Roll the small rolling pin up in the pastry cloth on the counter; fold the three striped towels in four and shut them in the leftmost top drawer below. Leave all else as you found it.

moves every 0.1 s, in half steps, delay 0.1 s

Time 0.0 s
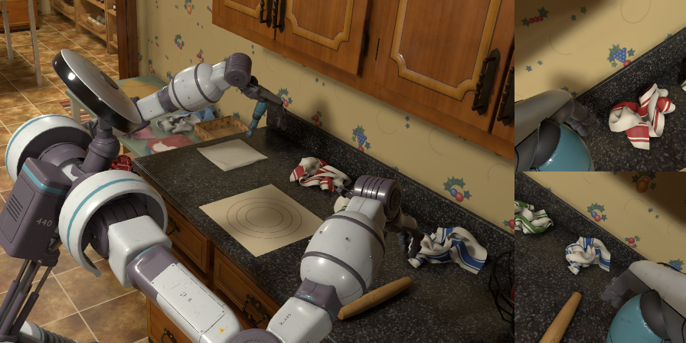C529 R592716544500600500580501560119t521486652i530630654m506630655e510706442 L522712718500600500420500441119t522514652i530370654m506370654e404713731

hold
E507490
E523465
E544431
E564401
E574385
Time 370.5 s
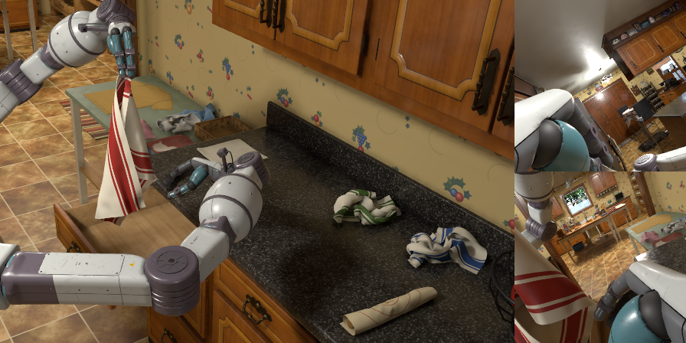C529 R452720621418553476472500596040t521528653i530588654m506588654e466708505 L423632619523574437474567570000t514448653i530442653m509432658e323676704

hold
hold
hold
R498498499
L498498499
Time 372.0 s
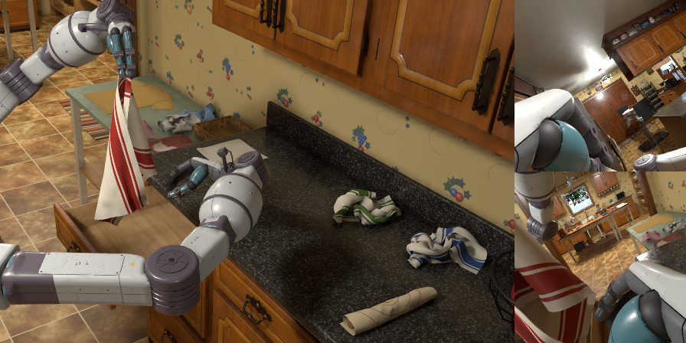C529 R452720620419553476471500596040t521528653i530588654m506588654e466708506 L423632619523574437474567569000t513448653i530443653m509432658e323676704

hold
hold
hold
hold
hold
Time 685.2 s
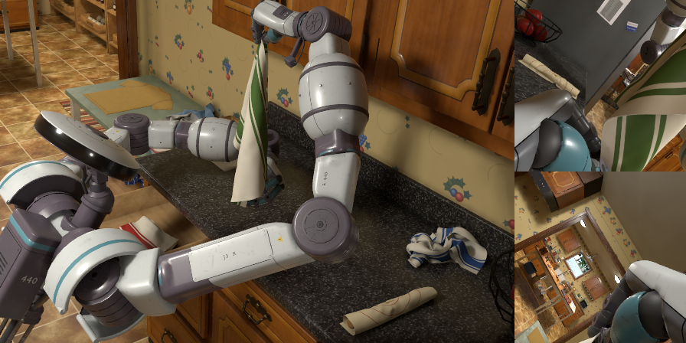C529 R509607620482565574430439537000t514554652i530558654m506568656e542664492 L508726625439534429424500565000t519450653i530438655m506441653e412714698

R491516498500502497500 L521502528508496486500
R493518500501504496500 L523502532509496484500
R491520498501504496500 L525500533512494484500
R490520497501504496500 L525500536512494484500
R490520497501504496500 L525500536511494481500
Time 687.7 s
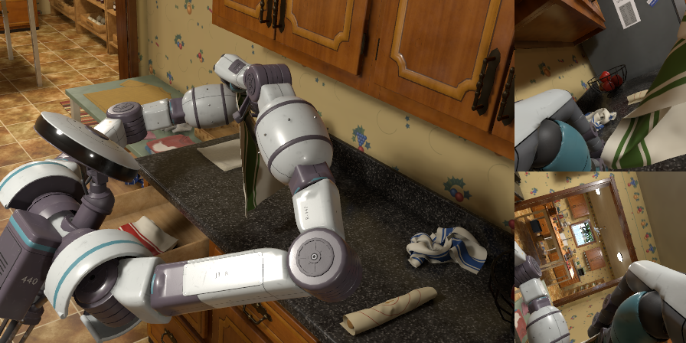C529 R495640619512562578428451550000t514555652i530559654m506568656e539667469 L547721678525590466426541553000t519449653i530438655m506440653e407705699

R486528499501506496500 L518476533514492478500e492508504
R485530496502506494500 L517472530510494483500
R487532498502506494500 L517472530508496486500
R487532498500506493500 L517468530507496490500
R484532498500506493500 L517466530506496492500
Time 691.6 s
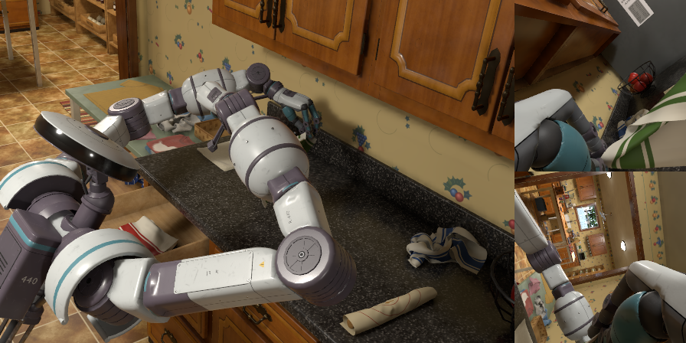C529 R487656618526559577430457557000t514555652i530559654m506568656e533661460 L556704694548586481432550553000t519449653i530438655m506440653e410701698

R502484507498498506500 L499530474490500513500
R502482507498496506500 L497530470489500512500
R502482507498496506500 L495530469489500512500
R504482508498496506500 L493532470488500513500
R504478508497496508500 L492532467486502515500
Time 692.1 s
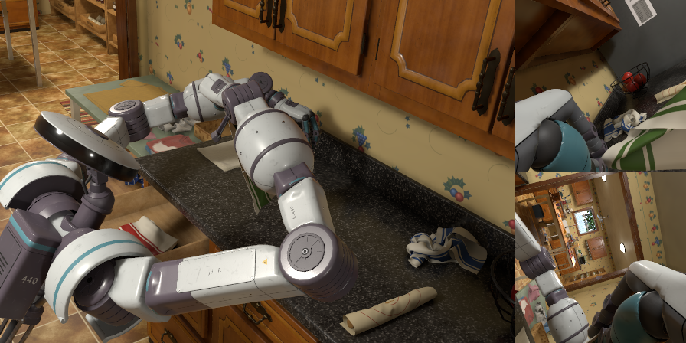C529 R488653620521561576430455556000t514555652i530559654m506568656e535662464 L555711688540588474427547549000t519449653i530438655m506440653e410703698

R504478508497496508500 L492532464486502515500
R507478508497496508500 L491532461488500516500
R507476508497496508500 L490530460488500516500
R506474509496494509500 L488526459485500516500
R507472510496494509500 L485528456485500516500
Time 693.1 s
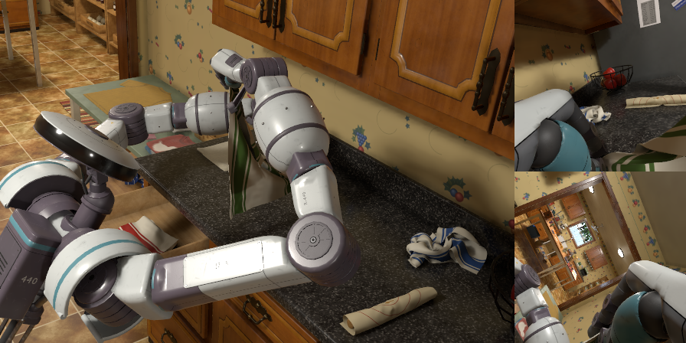C529 R491640624506568573433448553000t514554652i530559654m506568656e539663475 L547726665514587452416536540000t519449653i530438655m506440653e409706699

R509472512496496509500 L474518451486500515500
R510474510497496508500 L473516453485500516500
R511474508498496509500 L470512453485500516500
R511476508498494509500 L470510453485502516500e488508503
R512478507497496508500e505504526 L469508457486502515500e488510503
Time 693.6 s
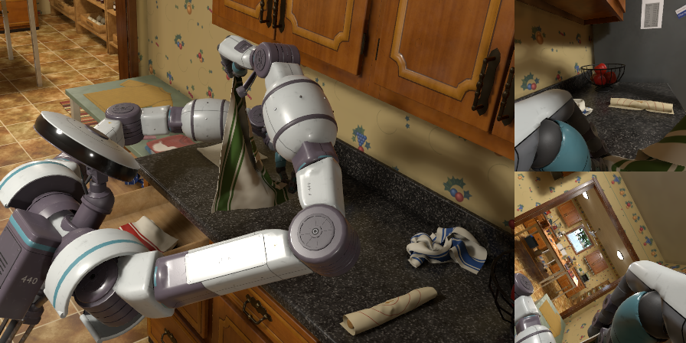C529 R493632627497570571435444552000t514554652i530558654m506568656e540662481 L539730650501581441411527536000t519449653i530438655m506440653e406706700

R510478507497496508500 L468508459486500515500e486508505
R508482506497496508500 L467508461486500515500
R508480506497496508500 L467504461488500513500
R509482504497496508500 L469506462488500513500
R506484505497496508500 L469504465488500513500
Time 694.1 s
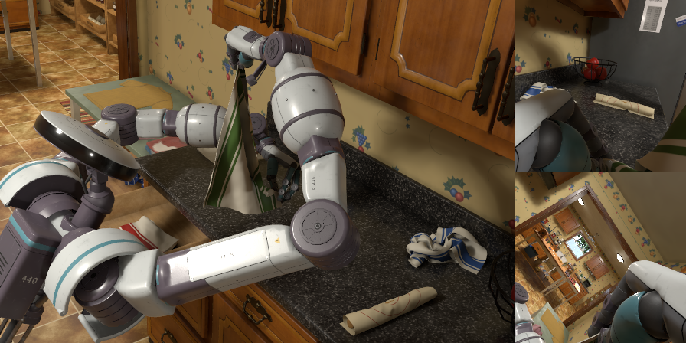C529 R495627628490572569437442551000t514554652i530558654m506568656e541663487 L532732640492574433408520534000t519449653i530438655m506440653e402708701

R506486505497496508500 L469502467488500513500
R506488505 L469502467490502513500
R506488505498498506500 L470502470492502511500
R505488504498498506500 L473502473490500510500
R505490504496496505500 L473502475490500510500
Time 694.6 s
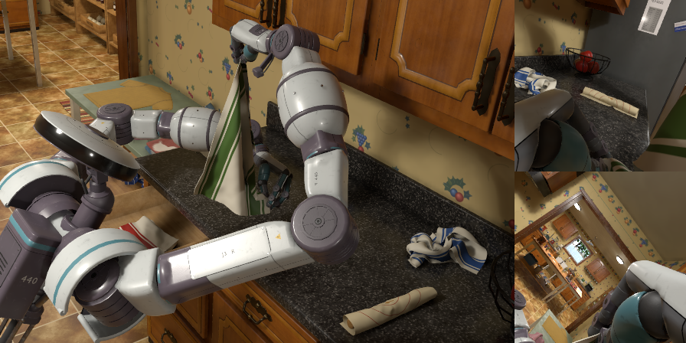C529 R497623629483573567439439551000t514554652i530558653m506568656e541663491 L522732630483565426406512533000t519449653i530438655m506440653e398708702

R505492504498496503500 L475504479493500510500
R503496502 L484502488
hold
hold
hold
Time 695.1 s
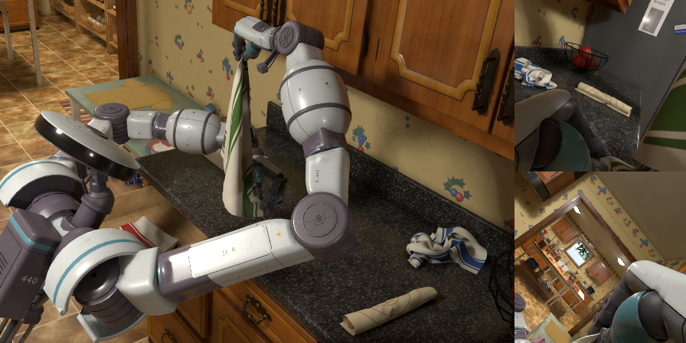C529 R498622630480573565439439550000t514554652i530558653m506568656e541663493 L518733627480561424406509532000t519449653i530438655m506440653e395708703

hold
L500500500
hold
hold
hold
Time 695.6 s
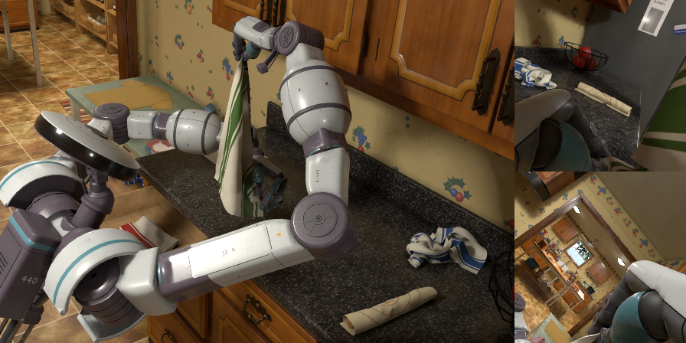C529 R498622630481573565439439550000t514554652i530558653m506568656e541662493 L518733627480561424406509532000t519449653i530438655m506440653e395708703

hold
hold
hold
hold
hold
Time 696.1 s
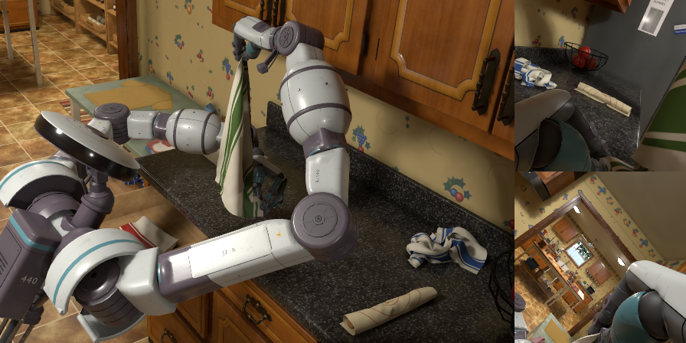C529 R498622630481573565439439550000t514554652i530558653m506568656e541662493 L518733627480561424406509532000t519449653i530438655m506440653e395708703

hold
hold
hold
hold
hold
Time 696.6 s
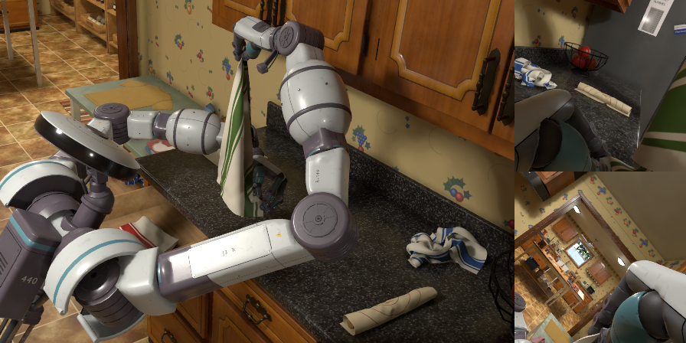C529 R498622630481573565439439550000t514554652i530558653m506568656e541662493 L518733627480561424406509532000t519449653i530438655m506440653e395708703

hold
hold
hold
hold
hold
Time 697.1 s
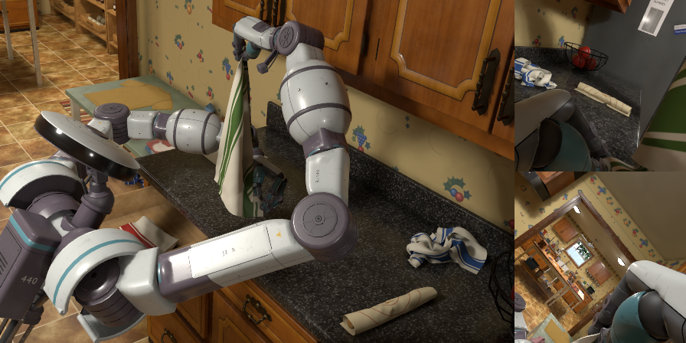C529 R498622630481573565439439550000t514554652i530558653m506568656e541662493 L518733627480561424406509532000t519449653i530438655m506440653e395708703

hold
hold
hold
hold
hold
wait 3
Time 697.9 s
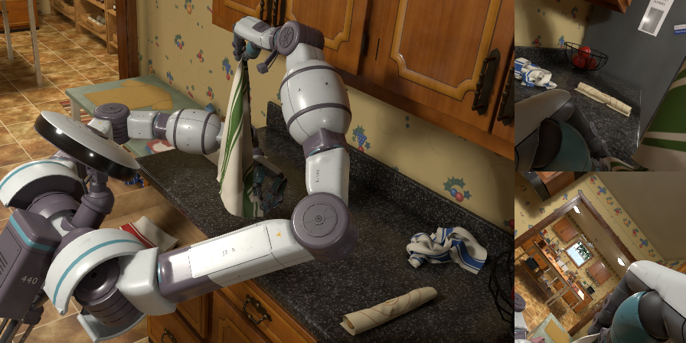C529 R498622630481573565439439550000t514554652i530558653m506568656e541662493 L518733627480561424406509532000t519449653i530438655m506440653e395708703

hold
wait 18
Lt506472488i499520491m500505497
Lt504490495i500503497m500492500
Lt503513500i500483500m500478502
Lt503523501i500476501m499473502
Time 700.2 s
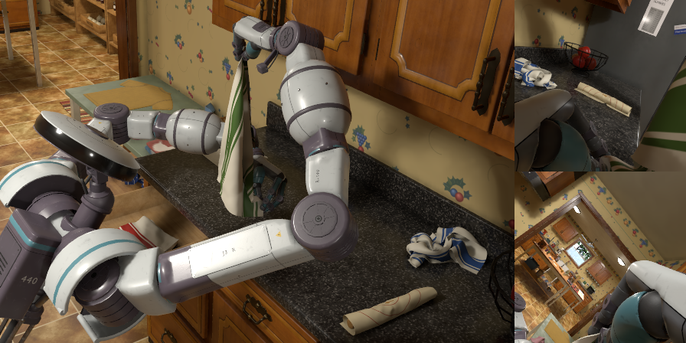C529 R498622630481573565439439550000t514554652i530558653m506568656e541662493 L518733627480561424406509532000t518449652i530437654m506437652e395708703

Lt504526501i500477500m500480501
Lt501515501i500485500
Lt500505500i500495499m500497500
Lt499500500i500499500
hold
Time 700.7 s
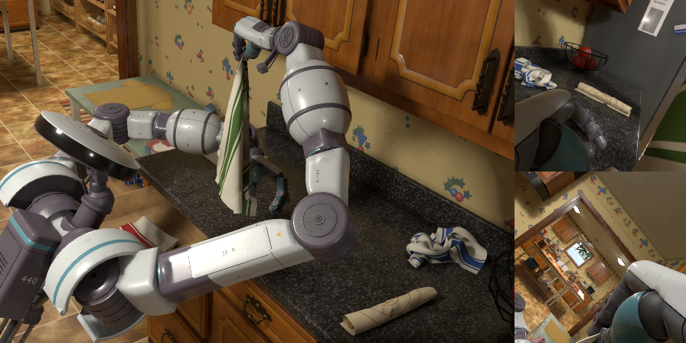C529 R498622630481573565439439550000t514554652i530558653m506568656e541662493 L518733627480561424406509532042t522473653i530411654m506412654e395708703

Lt500499500
hold
hold
hold
hold
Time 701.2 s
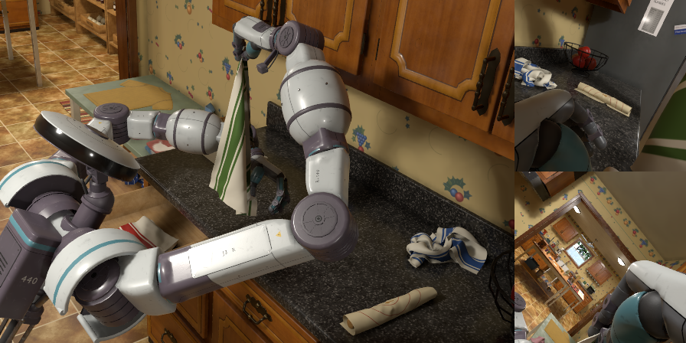C529 R498622630481573565439439550000t514554652i530558653m506568656e541662493 L518733627480561424406509532040t521472653i530412654m505412654e395708703

hold
hold
L501500498
hold
hold
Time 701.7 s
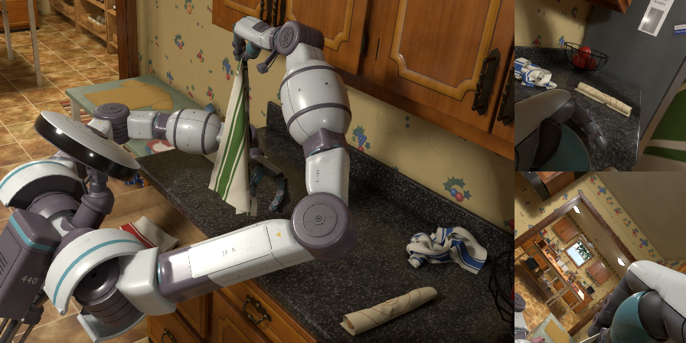C529 R498622630481573565439439550000t514554652i530558653m506568656e541662493 L518733627480561424406509532040t521472653i530412654m505412654e395708703

hold
L501500518496498502500
L503498540492496504500
L502496554488496506500
L502494558485494506500
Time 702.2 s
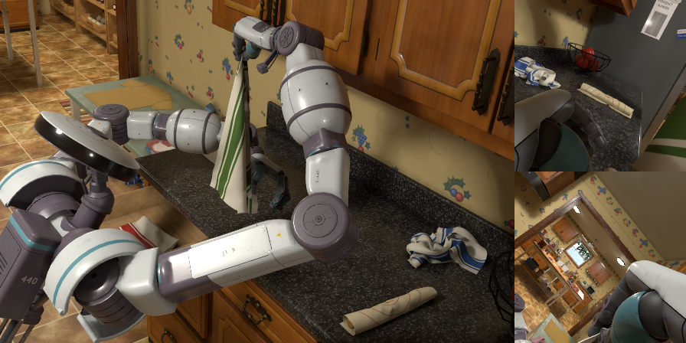C529 R498622630481573565439439550000t514554652i530558653m506568656e541662493 L519732630480559422405508531040t521472653i530412654m505412654e394709703

L498494560485494506500
L490494560487492508500
L480492557487490508500e468516506
L470488555488490506500
L460486555489488504500t500496500i500502500m500501500
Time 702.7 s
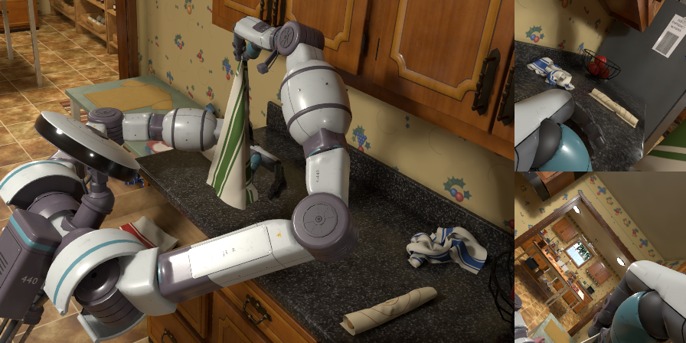C529 R498622630481573565439439550000t514554652i530558653m506568656e541663493 L517730645482548414403506523040t521472653i530412654m505412654e389713704

L458482553489486504500t500499500i500501500
L456482552489484504500t500497500i500502500
L458482551489486504500t500501500i500501500
L456482549489486504500
L456480547492488504500t500501500m500501500
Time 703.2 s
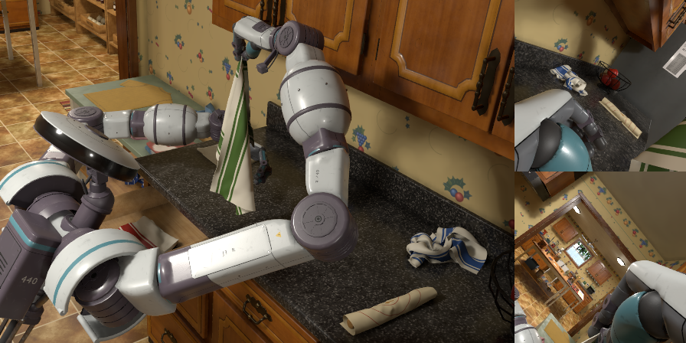C529 R498622630481573565439439550000t514554652i530558653m506568656e541663493 L506725659492538408401503510037t521470653i530414654m505413654e373713705

L456480542492488504500
L458480536492490504500
L461482533493490502500
L464484528496492502500
L478490516496496502500
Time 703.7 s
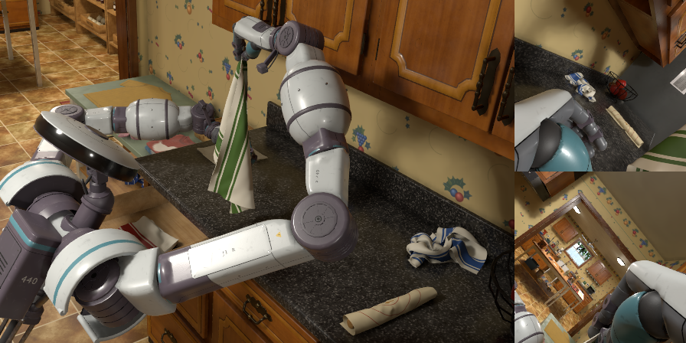C529 R498622630481573565439439550000t514554652i530558653m506568656e541663493 L495720669501532405400501499037t521471653i530414654m505414654e358712705

hold
L502500501500500500500
hold
L500500500
hold
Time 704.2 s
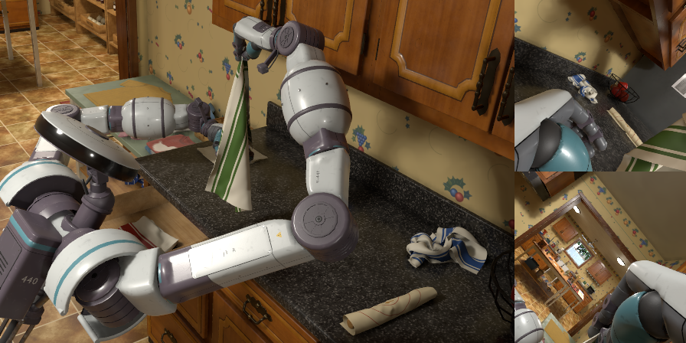C529 R498622630481573565439439550000t514554652i530558653m506568656e541663493 L494719671502531405400500498037t521471653i530414654m505414654e355712704

hold
hold
hold
hold
hold
